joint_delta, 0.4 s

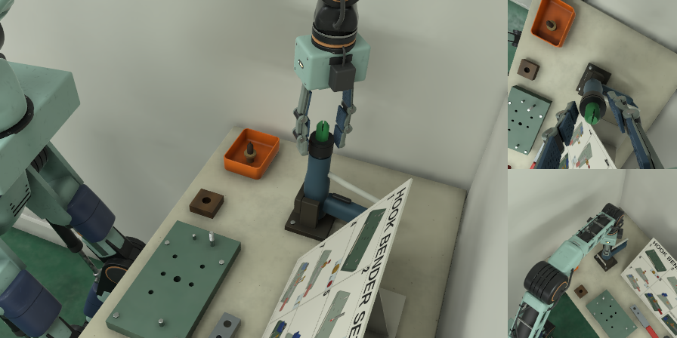R joints -12 39 -3 78 2 64 -115, 599 98 201, -1 -1 -100, 83 55 -1, 54. Torso joints 372. Base. Camera 682 -602 791, -20 70 -69, 96 27 0

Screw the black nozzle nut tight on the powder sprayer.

R577501622502414500053500
